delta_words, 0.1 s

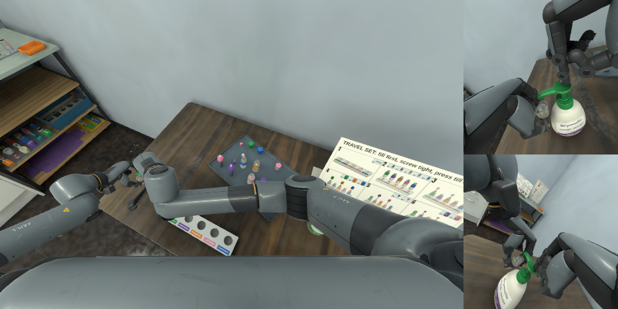R -289 565 296, -21 95 23, -61 -31 73, 0, tips 24 44 81, 24 48 124, 6 44 75, -13 40 67. L -355 638 304, 34 94 6, -1 6 -100, 22, tips 16 -27 123, 25 -64 124, 6 -66 124, -14 -43 57. Base. Head 0 57. Camera 727, 0 84 55, 100 0 0

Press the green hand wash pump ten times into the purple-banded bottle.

R right 1 up 2 away 1 tipaway 0t500500500i500499500m500500500r500500500 L right 0 close 15t502480494i499510497m500509497r500500500 B500500500
